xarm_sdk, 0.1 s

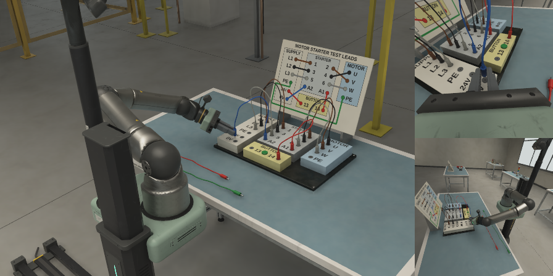R 537 176 935, 45 -77 -45, -87 -50 0, 12. Base. Camera -710 -1002 1888, 60 63 -49, 70 -71 -7
arm.set_servo_cartesian([537.4, 176.2, 935.5, -179.5, -63.1, -60.3])
arm.set_gripper_position(90)
base.move(0.0, 0.0, 0.0)

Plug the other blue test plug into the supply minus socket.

arm.set_servo_cartesian([537.3, 176.3, 932.2, -179.0, -64.6, -60.8])
arm.set_gripper_position(0)
base.move(0.0, 0.1, 0.0)
